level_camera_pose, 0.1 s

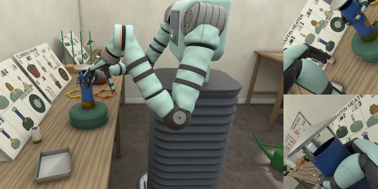R -232 296 811, 30 4 -95, -95 0 -30, 21, tips 14 22 102, 17 65 107, 4 47 104. L -143 259 667, 0 100 0, 95 0 -30, 81, tips 13 10 103, 18 -89 104, 3 -90 105. Base. Camera 495, 1 39 92, 100 -2 0
R442574453530504405405500470021t500500500i500500500m500500500 L464565417500600500595500470081t500500500i500500500m500500500 B500500500

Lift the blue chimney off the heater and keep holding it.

R442574453530504405405500470006t501521494i500497500m500483492 Lt500499501i500501500m500502500
